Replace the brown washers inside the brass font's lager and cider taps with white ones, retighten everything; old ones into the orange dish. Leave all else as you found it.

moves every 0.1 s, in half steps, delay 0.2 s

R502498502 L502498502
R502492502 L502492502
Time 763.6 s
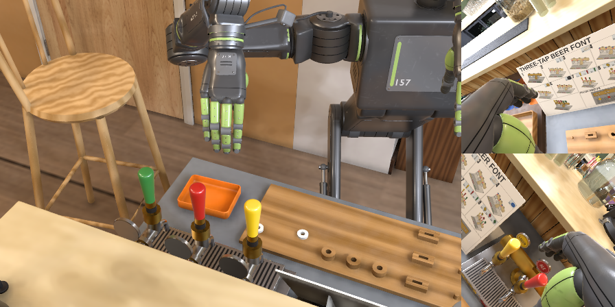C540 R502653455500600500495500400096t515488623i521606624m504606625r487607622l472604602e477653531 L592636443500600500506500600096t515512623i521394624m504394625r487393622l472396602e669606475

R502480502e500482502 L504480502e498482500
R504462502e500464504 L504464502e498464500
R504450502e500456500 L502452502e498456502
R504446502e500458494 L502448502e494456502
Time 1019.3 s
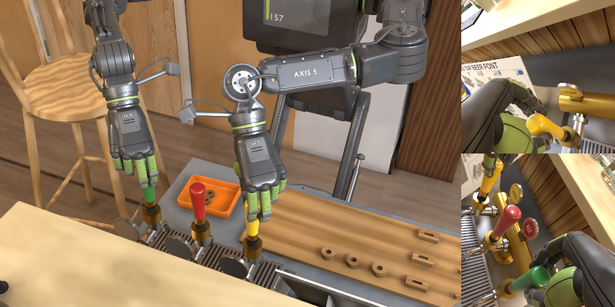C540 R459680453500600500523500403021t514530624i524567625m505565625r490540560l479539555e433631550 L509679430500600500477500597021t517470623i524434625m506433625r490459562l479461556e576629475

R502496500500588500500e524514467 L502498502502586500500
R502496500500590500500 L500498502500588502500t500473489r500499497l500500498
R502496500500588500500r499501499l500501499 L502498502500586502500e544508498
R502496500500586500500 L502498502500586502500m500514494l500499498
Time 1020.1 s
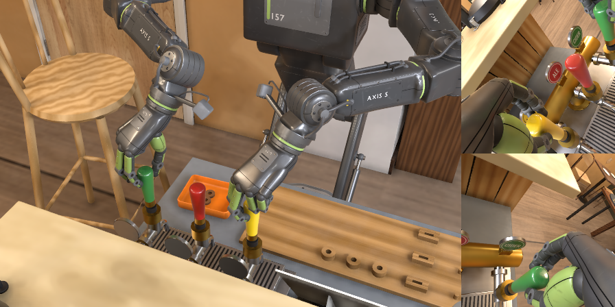C540 R460680453500600500413500451021t514530624i523566625m505565625r490542557l478541552e445626537 L509680430500600501587500550021t517470624i524435625m506433625r490458557l478459551e600633473

R500496504500562500500t502514496i499492498m500493497 L500496504498562502500t500487496i499506498m500507497
R502496504500528500500t500499500i500501500m500501500l500499501 L500496504498530502500t500501500i501500500m500499500r500501500
Rt500498500i500503500m500502500r500499501 L500496506t500502500i501498500m500498500r500501501
Rt501496500i500505500m500504500 Lt499504500i500496500m500496500
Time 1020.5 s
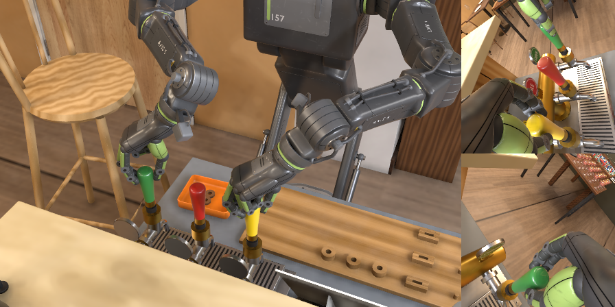C540 R460680453500600500400500499022t514529624i524566625m505565625r490542556l478542551e460627528 L509680429499600501600501502022t517471624i524434625m506433625r490457556l478458551e593639473

R498498504500476500500t501494500i500505500m500505500r500499502l500500501e481490511 L500498504500478498500i500496500m500496500e510488500
R498498502500442500500t501495500i500503500r500499504l500500503 L500498502500444498500t500502500i500498500
R498498504500424500500t501498500i500499500m501502500l501499503 L500498502500424500500t500503500m500499500r500500502l500501501
R500498506500420500500i500499500r500499506l501497504 L500498506500418500500t499502500i499499500m500501500r500502503l500501504
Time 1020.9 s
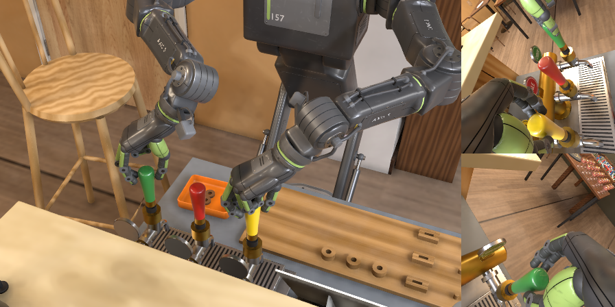C540 R460680453500600500401500487033t514523624i524572625m505571625r490541558l478541552e459626528 L509680430500600501599500513031t517475624i525430625m506429625r490458557l478458551e594638473

R500498504500418500500l501498503e439498549 L498498506500418500500m500501500r500501505l500501503
R498498504500416500500r500500504l501499503 L498498502500416500500l501501505
R500500504500416498500 L498498502500412500500r500500503
R500500502500414498500l500500502e456514546 L500496502500412500500r500500502l501501504
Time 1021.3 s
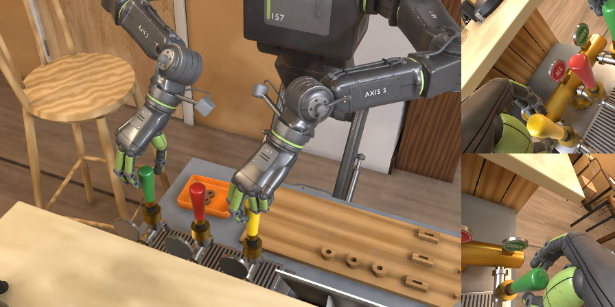C540 R460680453499600500427500432034t515522624i524571625m506572625r490540564l479538557e445625538 L509680430500600500574500567033t516477624i524429625m506429625r490460561l478460555e600632473

R500498502500414498500r500500501e468506536 L500498502500414500500r500500502l500500502
R500496502500416500500l500501501 L500498502500414500500r500500502l500500502
R500496502498418500500 L500498502500416498500r500500502
R500498502498422498500 L500496502500420498500
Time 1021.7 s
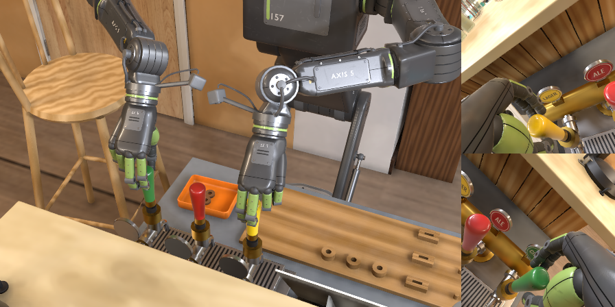C540 R460680453500600501483501401034t515522624i524571625m506572625r490540566l478538559e435626548 L509680430499600500517500598033t516477624i524429625m506429625r490460564l479461559e591627473

R500500502500422500500 L502498502500422500500r500500501
R500500504500420500500 L502500502500422500500
R504498502500426500500t500507500i500493500m500493500 L502500502500428500500t499495500i500506500m500507500
R504498502498456500500t500503500i500499500m500498500e521508473 L502498504500458500500t500498500i500501500m500501500e455510520
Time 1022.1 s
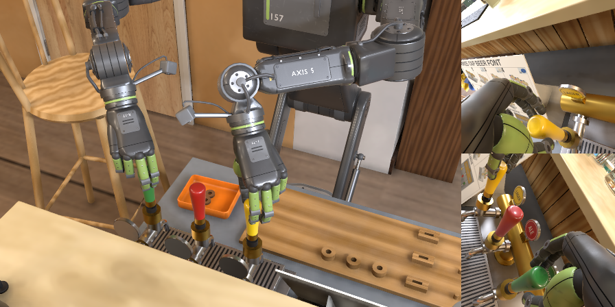C540 R459680453500600500541500409034t515522624i524571625m506572625r490540566l479539559e433633549 L509679430500600500458500591033t516477624i524429625m506429625r490460566l479461560e575628476

Rt501513497i499494499m500493498r500500498l500500498 L504498504500486500500t501488498i499505499m500505498r500500498l500500498
R504494504500498502500t500499500i500495500m500495500r499500500l500499500 Lt500502500i500504500m500501500r500500501l501500500
Rt500499500i501500500m500499500l500500501 Li500503501m500500501r500500501
Rt501511498i500495499m500495498r500500499l501500500 Lt500494499i500501500m500503499r500499500l501500500
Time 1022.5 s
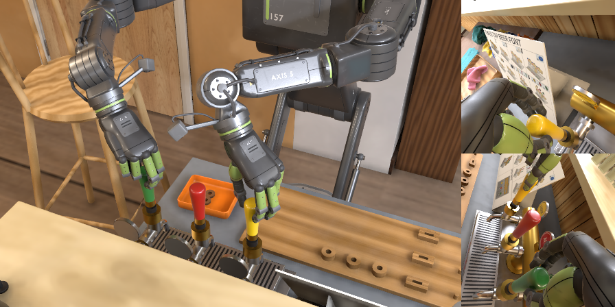C540 R459680453501600500564499423024t515528624i523568625m506567625r490540565l479539558e436636546 L509679430500600500435500576025t516472623i523433625m506432625r490460565l479461559e564629479

Rt502525492i498492497m499492496r501500497l501500497 Lt501480495i499506498m499509497r500500497l500500498
R502498500t503530488i498486495m499487494l501500497 Lt502478494i499508497m499511496
Rt502528489r500500497l501500497 Li499510497r500500497l500500497
Ri498484495m500485494r500500497l501500498 L506496500t501481494m500512496r500500497
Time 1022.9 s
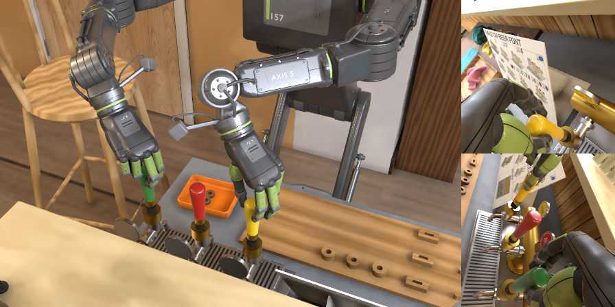C540 R459680453500600500564500424022t516529624i524566625m506566625r490540564l479539557e436636545 L509679430500600500435500576023t516471623i524434625m506433625r490460564l479461558e564629479

Rl500500498 Lt501480494i498510497r500500497l501500498
Rr500500497l500500498 Lt501479494r500500497l501499498
L504498502t501478493i498510497m500512495r500500497l500499498
Rt503528489r500501497l500501498 Li499511497l500500498
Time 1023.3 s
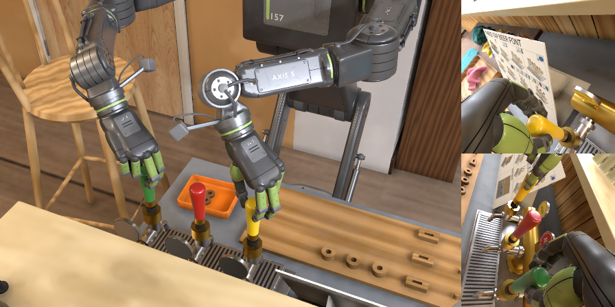C540 R459680453500600500564500424021t515530624i524566625m506566625r491540561l479539555e436636545 L509679430500600500435500576022t516471624i523435625m506434625r490460561l479461555e565629479

Lt501477492m500513495r500499497l500500498
R502496502500520500500 L504498502500520500500t501476492l500499498e518490495
R502496502500554500500r499501499l500501499 L504498502500554500500t501476491i498511496
R504496504500574500500 L506498502500574500500t502475491i498512496m499514494r499499499l500499499
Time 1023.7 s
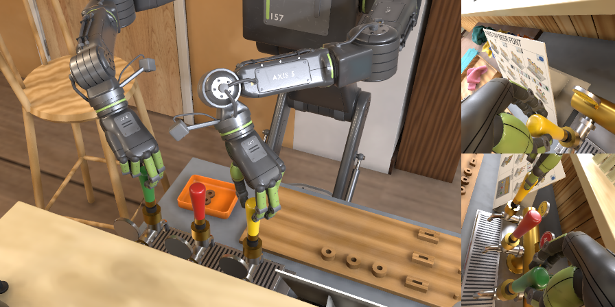C540 R459680453500600500563500422021t515530624i524566625m506566625r491541558l479540552e436636545 L509679430500600500437500578022t516471624i524435625m506434625r490459558l479460553e565629479

R504496502500578500500 L504498502500578500500t502472489i498513495m499515493
R504498500500580500500r500501499l500501499 L504498500500578500500r499498499
R504498500500582500500 L504498500500580502500m500515494e573500488
R504496500500586500500 L502498502500584502500
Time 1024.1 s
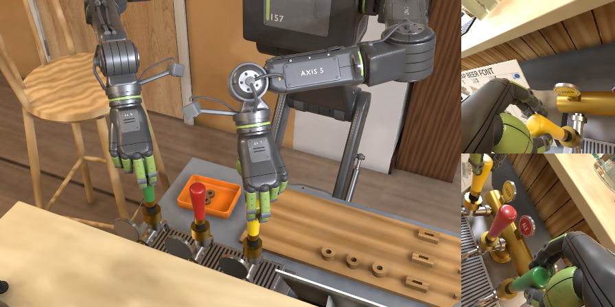C540 R459680454500600500514500401021t515529624i524566625m506566625r490541557l478541552e432631550 L509679430500600500486500599021t516471624i524435625m505434625r490458556l478459551e579628475

R502496500500588500500 L502498502500588500500
R502496500500588500500 L502498500500588500500e552510499
R502496500500588502500 L502498500502588502500
R502496500500588502500 L502498500502584502500
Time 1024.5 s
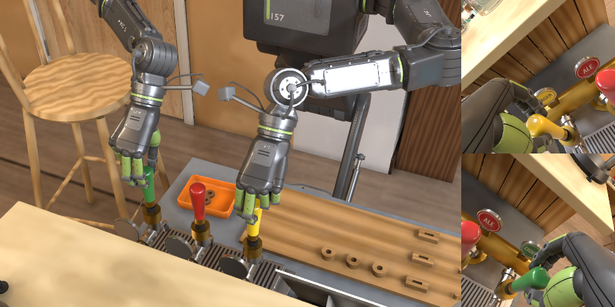C540 R459680453500600500452500412021t515529624i524566625m506566625r490542556l478542551e437624546 L510680430501600500549500587021t516470624i524435625m505434625r490457556l478458551e594629473

R502496502500586500500 L502498500500582502500
R502496502500582500500 L500498502500582502500
R500496502500582500500 L500498502500584502500t500473490i498513496
R500496502500574500500t502519494i498490497m499490496r500501500e576514454 L500498502500574502500t500482494i498509497m500510496
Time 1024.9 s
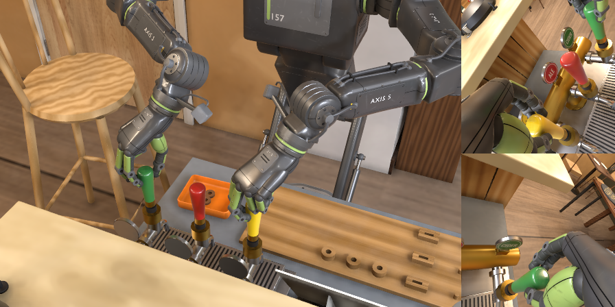C540 R460680453500600500409500459021t515529624i524566625m506566625r490542556l478542551e448624536 L510680430500600500591499542021t516471624i524435625m506434625r490457556l478458551e600633473

R502496504500542500500t500504499i500498499m500497499r500501500 L500498504498542500500t500496499i500502499m500502499
Rt500498500i500502500m500501500r500499500 Lt500501500i500498500m500499500
Rt500497500i500504500m500504500r500499500 Lt500503500i500497500m500496500
R498498504500488500500t500496500i500505500m500505500 L500498504500490500500t500504500i500496500m500496500
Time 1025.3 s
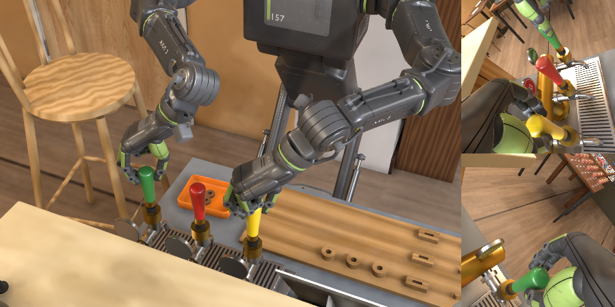C540 R460680453500600500400500500024t515528624i524566625m506567625r490543556l478542551e461626527 L510680430500600500600500501023t517472624i524434625m505433625r490457556l478458551e593638473

R498498502500458500500 L500498502500458500500e526486499
R498498504500430500500t500497500i500501500m500501500r500499502l500499501 L500498502500430500500t500503500i500499500m500499500r500501502l500501502
R500498506500422500500r500499506l501498505 L500496504500422500500t499502500i500499500r501503503l500501504
R500498506500422498500i499500500r500499505l500499504e440494547 L498496506500422500500m501500500r500502506l500501503
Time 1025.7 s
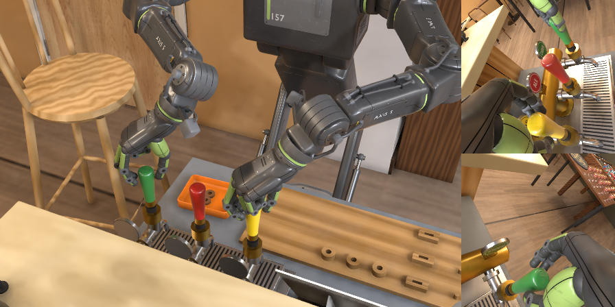C540 R460680453500600500402500478032t514524624i525571625m506572625r490542556l478542551e458625529 L510680429500600500598500522031t516476624i524430625m506429625r490457556l478459551e596637473

R498498504500420498500l500499503 L498496504500420500500r500501504l501502503
R498498502500416500500r500500502l501498503 L498498502500414500500l501502503
R500500502500414500500r500500502e452514548 L498498502500412500500r500500502l501501503
R500500502500414498500r500500502l501499502e462506542 L500498502500412500500r500500502
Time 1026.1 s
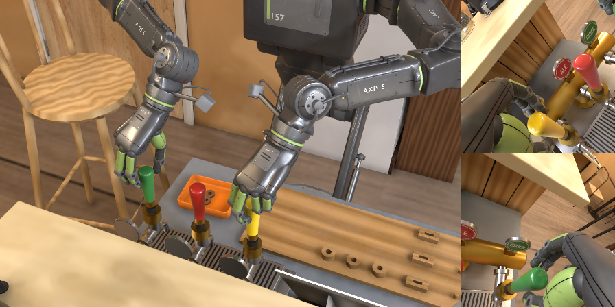C540 R460680453500600501432500426033t514523624i524571625m506571625r490540562l478540555e443623540 L510680430500600500568500573033t516477624i524430625m506429625r490460562l478461556e600630473

R500498504498416498500r500500502l500500502 L500498502500414500500r500500502l500500502
R500496502498418498500r500500502 L500496502500416500500r500500502
R500498502500420500500r500500502 L502498502500418498500i500499500r500500502
R500498502500420500500l500501501 L502498502500420498500
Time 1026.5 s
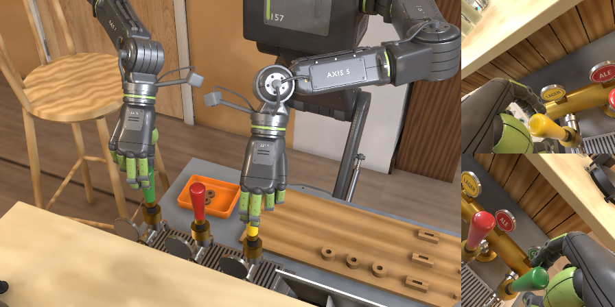C540 R460680454500600500490500400033t514523624i524571625m506571625r490540564l479538558e434625549 L509680430499600500510500600033t516477624i524430625m506429625r490460564l478461559e589626473

R502498502500420500500 L502498502500422500500r500500501
R502498502500420500500m500499500e524530467 L502498502500422500500m500501500e415504528
R504498502498440500500t501510501i500489501m500490500 L502500504500440500500t499490500i500510500m500510500
R504498502498472500500t501507499i500497500m500496499r500500499l500500499 L502496504500474500500
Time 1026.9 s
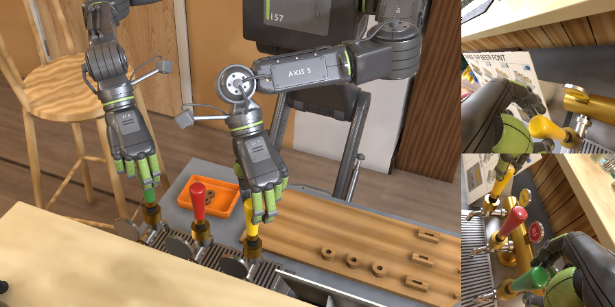C540 R459680453500600501548500412033t514523624i524571625m506571625r490540566l479539560e433633549 L509679430500600500451500587033t516477624i524429625m506429625r490460566l478461559e573627476

Rt500503500i500496500m500496500r499500500l501500500 L504498502t500495501i500506501m500505500
Rt501508498i499494498m500496498 L504498502500500500500t501494498i499500499m500503498
Rt502519495i499487497m500490497r500501498l500500498 Lt502481494i498505498m499508496r500500498l501499498
Rt503530489i498483495m499486494r500500497l500500497 Lt503471489i498511496m499514494r500500497
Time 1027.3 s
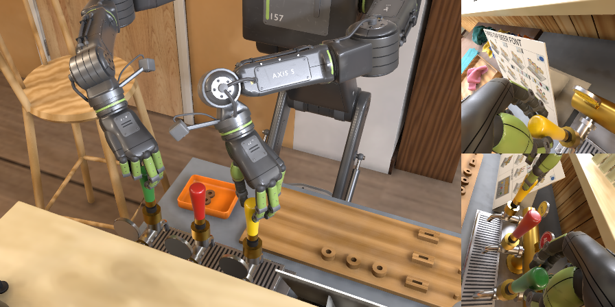C540 R459680453500600500564500423025t515527624i524567626m506567625r490540566l479539559e436636545 L509679430500600500435500576025t515474625i524435626m507434626r490460566l478461559e565627479

R502496502500520500500t503531488m499486494r500500497 L502498500500522500500t503471488i498514495m499516493r500500497l501499497
R502496502500554500500t503531488i497484495r500500497l501501497 L502498502500554500500t503471489i498515495m499517493r500500497
R504496502500574502500m500486494r500500497 L506498502500574500500t502472489r500500497l500500498
R504496502500578502500l501501498e493458512 L506498502500578502500r500500497l500500498
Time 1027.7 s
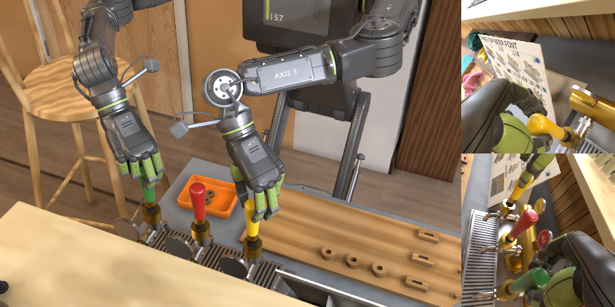C540 R459680453500600500555500416021t514529624i524565626m505565625r490540563l479539557e435635546 L509680430500600500445500584021t516471624i524435625m506434625r490460563l479460556e566627478

R504496502500580500500r500501497l500500498 L504498502502578502500t501471489r500500497l500499498
R502498500500582500500 L502498500502582500500e571498490
R502496500500586500500t505530488r500501497l500500498 L502498502500586500500r500499497l500499498
R502496502500588500500 L502498502500586502500
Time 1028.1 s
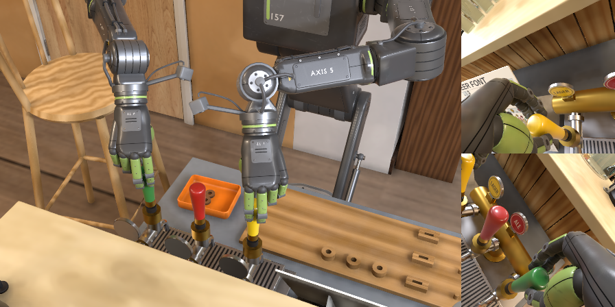C540 R459680454500600500499500400021t514529624i524565626m506565625r490541559l479540554e433627550 L509680430500600500501500600021t516471624i524435625m505435625r490460559l479460554e583627474

R502496500500588500500 L502498502500584502500e550514497
R502496500500586500500i497483494r500501499l500501499 L502498502500584502500t500471489r500499499l500499499
R502496502500582500500 L502498500500582502500
R502496502500580500500 L502498500500580500500
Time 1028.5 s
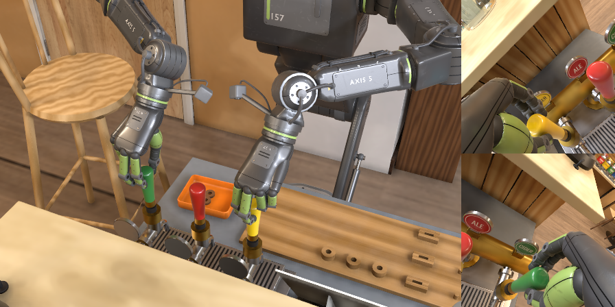C540 R460680453500600500439500421021t514529624i524565626m506565625r490541557l479540552e439622544 L509680430500600500562500579021t516471624i524435625m505435625r490459557l478459552e597628473

R502496502500580500500 L502498502500578500500r499499499
R502496502500582500500 L500498502500582500500
R502496502500576500500t504523492i498487496m500489496 L500498502500578500500t499478492i499511497m501512495e452522500
R502496504500546502500t501508498i499496499m500496499 L500496504500550502500t500492498i500504499m500504499r501500500
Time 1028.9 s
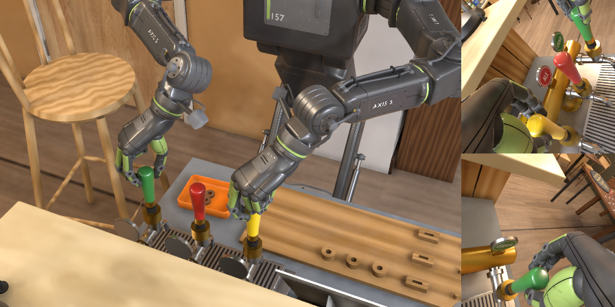C540 R460680453500600500404500471021t514529624i524565626m506565625r490542556l478541551e452623533 L510680430500600500595500530021t516471624i524435625m505435625r490458556l478458551e599634473

R500496504500516500500t500499500i500501500m500501500 Lt500501500i500499500m500499500
R498496506500502500500t500497500i500503500m500503500 Lt500503500i499497500m499497500
Rt500496500i500505500m500505500 L500498506t500504500i499495500m499495500
R500498504t501495500i500506500m500506500r500499502l500499502 L500498504t499505500i500494500m500495500r500501504l501502503
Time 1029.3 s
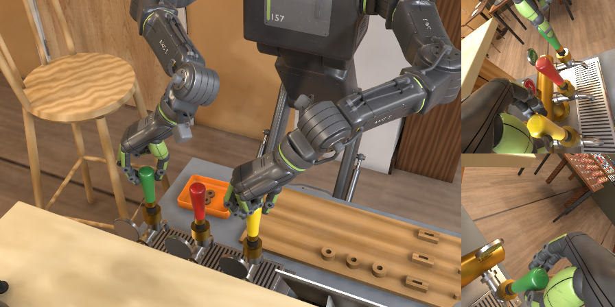C540 R460680453500600500400500500025t514526624i524566626m506566625r490542556l478541551e462625527 L510680430499600501600501500025t516473624i524434625m505434626r491458556l478458551e593637473

Rt501497500i500504500m500503500r500498506l500498505 Lt499503500i500497500m501497500l500501503
R500500502i500501500r500500505l500499504 Lr499501507l500502505
Rr500499503 Lm501500500r499501505l500501503
Rm501500500r500500502l501500502 L498498504r500501505l500500503
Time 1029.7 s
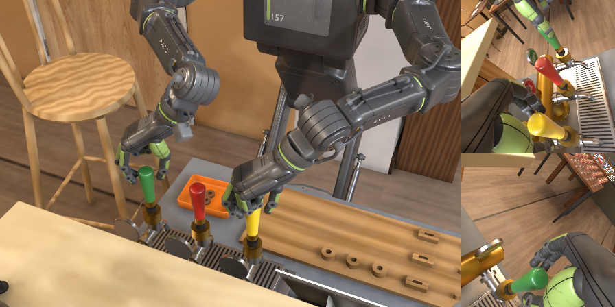C540 R460680453500600500400500499035t515522624i524572626m506572625r490541560l478540555e462625527 L510680430500600500600500501034t515478624i523428625m505429626r491459560l478459554e593637473

Lr500500502l500500502
Rr500500502l500500502 Lr500500502
Rr500500502l500500502
Rr500500502 Ll501500501
Rr500500502
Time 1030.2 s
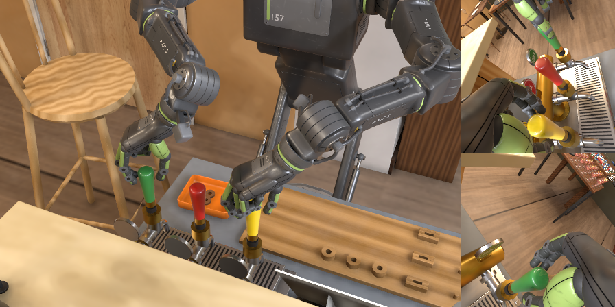C540 R460680453500600500400500499035t515522624i524572626m507572625r490540564l478540558e462625527 L510680430500600500600500501034t515478624i523429625m506429625r490460566l478460558e593637473

R500498504500482500500l500500501e488490507 L500498504500482500500
R500498504500450500500 L500498504500450498500l500501501
R498496504500428500500 L500496504498428498500
R498496504500422500500 L498496506498422500500
R498498504498422498500e440494547 L498496506500422500500
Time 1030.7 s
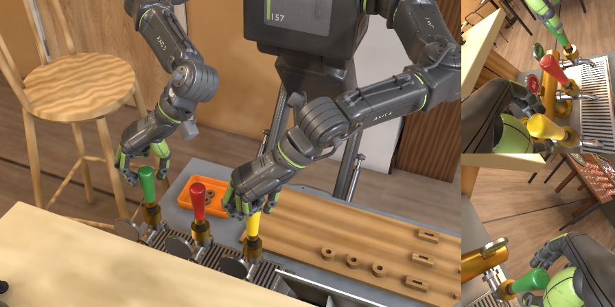C540 R460680453500600500402500482035t515522624i524572626m507572625r490540566l478539559e457623530 L510680429500600501598500518034t515478624i523429625m506429625r490460566l479461559e597635473

R498498504498420498500 L500498502502418500500
R500498504500416500500 L498498502500414500500
R500500502500416500500 L498498502500414500500
R500498502500416498500e464512538 L500496502500414500500
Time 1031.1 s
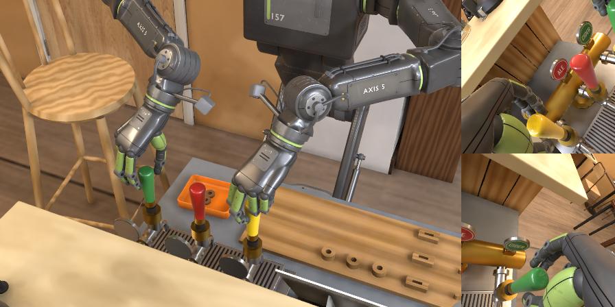C540 R460680453500600500429500429035t515522624i524572626m507572625r490540566l478539560e443622541 L509680430500600500571499570034t515478624i523429625m506429625r490460566l478461560e599628473

R500498504500416498500 L500496502500414500500
R500496502500418500500 L500498502500416500500
R500498502500420500500e492532504 L500498502500418500500
R500498502498420500500 L502500502500422500500
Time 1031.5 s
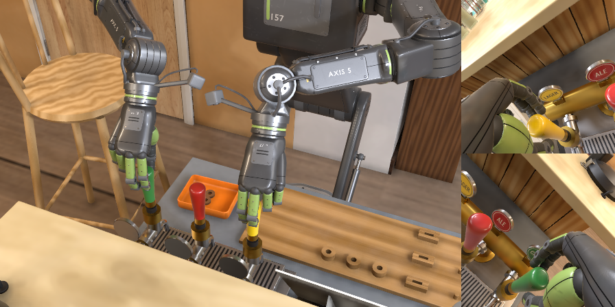C540 R460680453500600500486500401035t515522624i524572626m507572625r490540566l478539560e434625549 L509680430500600500514500599034t515478624i523429625m506429625r490460566l478461560e588625474

R502498502498420500500 L502500502500422498500
R504500502500422500500t500503500i500495500m500496500 L502498502500422498500t500497500i500502500m500504500e410510530
R504498502500446500500t500511500i500493500m500489500 L502496504500448500500t500494500i500506501m500505500
Ri499493500m500495500 L504498504500480500500t501490498i500504499m500505498r500500498l500499499
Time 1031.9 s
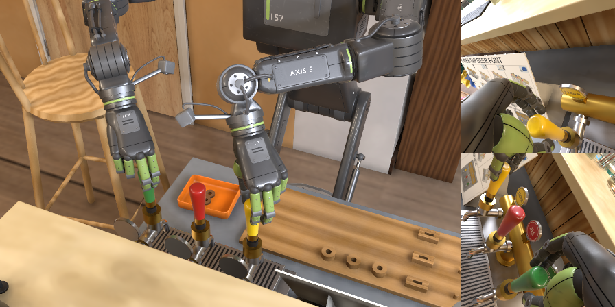C540 R459680453500600500544500410035t515522624i524572626m507572625r490540566l478539560e434633549 L509680430500600500455500589034t515478624i523429625m506429625r490460566l478461560e571626477

R504498504500496502500t500501500i499493500m500498500 L506500502500496500500t502479494i499509497m500510496r500500497l501500497
R504498504500498502500t501508497i499494498m499495497r500500499l501500499 L504498502t503471489i499513496m500515494r500500497l501499497
R502498502t502520493i498489496m499489495r500500497l501500497 Lt502473490r500500497
R502498500500502500500t503526491i498488495m499489495 L502496502500504500500r500500497l501500498
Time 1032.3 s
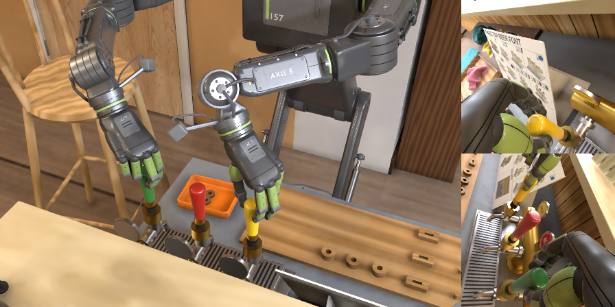C540 R459680453500600500564500423025t515527625i524566627m507567626r490540566l478539560e436635545 L509680430500600500435500576023t516471623i523433624m506433625r490460565l479461558e564627479

R502496500500528500500t502521494i499490497m500491497r500500497l500500497 L502496502500528500500i498513496m499515494r500500497l500500498
R502496502500560500500r500500497l500500498 L504498502500560500500r500500497l500500498
R504496504500576500500t502520494l500500498e483460525 L504498502500574502500r500500497l500500498
R504496502500576500500t503521493r499500497l501501498 L504498502500576502500e571492482
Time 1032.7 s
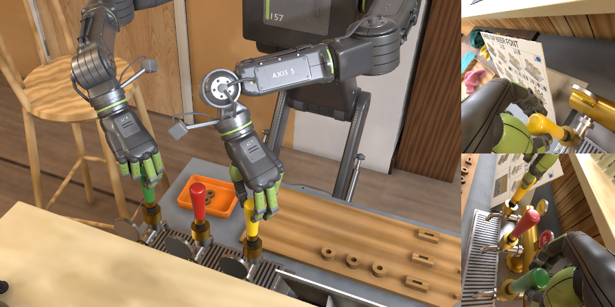C540 R459680453500600500558500419022t515528624i524565625m506565625r491540563l479540557e435634546 L509680430500600500442500582022t516470623i524434625m506433625r490460561l479460555e566626479

R504496500500576500500 L504498500500576500500r500499498l500499498
R504498500500582500500t503523492i497488496m499489495r500501497l500501498e513488485 L504498500502580500500
R502498500500586500500t504524492i497487496m499488495l500500498e517514475 L502498502502584502500
R502496500500588500500t504527490i497486495m499486494r500501498l500500498 L502498502500586502500r500499499l500499499
